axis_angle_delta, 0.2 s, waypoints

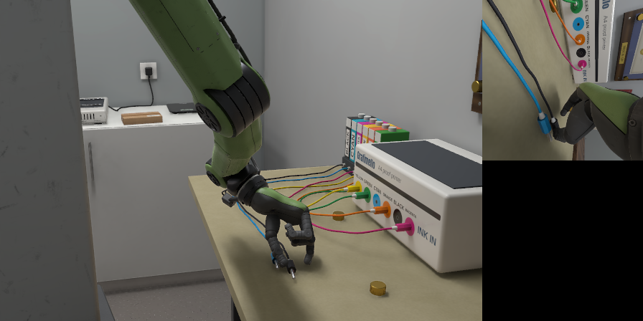R 102 -502 22, -69 18 -70, -29 -96 3, 16, tips 15 25 124, 15 69 126, 6 44 74, -10 40 66. Base. Camera -643 -54 461, 87 -40 -28, -42 -91 -1

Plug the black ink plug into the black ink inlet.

position: -0.6 -1.1 0.0; rotation: -0.58 0.15 0.80 0.7; gripper: 1.6; thumb: 0.0 0.0 0.0; index: 0.0 0.0 0.0; middle: 0.0 0.0 0.0; ring: 0.0 0.1 -0.1
base: 0.0 0.0 0.0
